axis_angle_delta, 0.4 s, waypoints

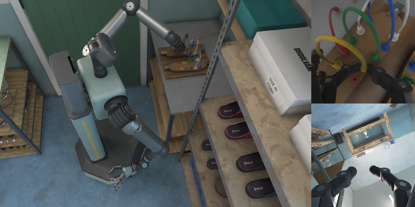R -78 -311 411, -99 9 -7, -11 -95 30, 22, tips 0 -21 145, 23 103 129, 0 19 147, -23 103 129. L 663 173 846, 49 29 -82, 34 -93 -13, 6, tips 0 14 143, 23 -78 145, 0 -10 144, -23 -78 145. Base. Camera -77 -852 2089, 26 47 -84, 90 -42 4

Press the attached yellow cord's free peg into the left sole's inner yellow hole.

right position: 0.0 0.0 0.0; rotation: -0.55 -0.84 -0.02 0.1; thumb: 0.0 0.0 0.0; index: 0.0 0.0 0.0; middle: 0.0 0.0 0.0; ring: 0.0 0.0 0.0
left position: 0.0 0.1 -1.0; gripper: 0.0; thumb: 0.0 -3.1 -1.9; index: 0.0 0.0 0.0; middle: 0.0 4.3 -3.4; ring: 0.0 0.0 0.0
base: 0.0 0.0 0.0
